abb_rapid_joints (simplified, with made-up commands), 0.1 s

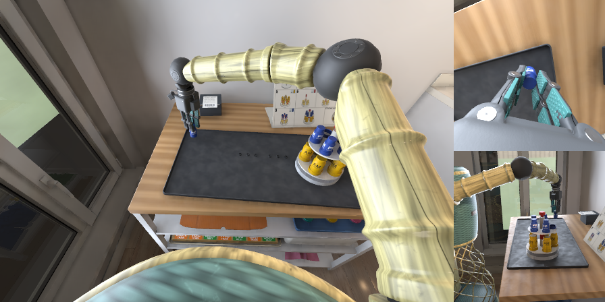R joints 109 -10 72 74 114 75 7, 692 352 892, 1 1 -100, 94 -34 1, 23. Torso joints 521. Camera 128 23 1371, 67 20 -71, 29 -96 0
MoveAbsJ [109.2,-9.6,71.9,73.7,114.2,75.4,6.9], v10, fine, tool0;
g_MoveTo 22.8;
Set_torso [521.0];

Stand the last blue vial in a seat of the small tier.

MoveAbsJ [111.1,-4.6,71.9,78.7,114.9,75.7,9.9], v300, fine, tool0;
g_MoveTo 13.8;
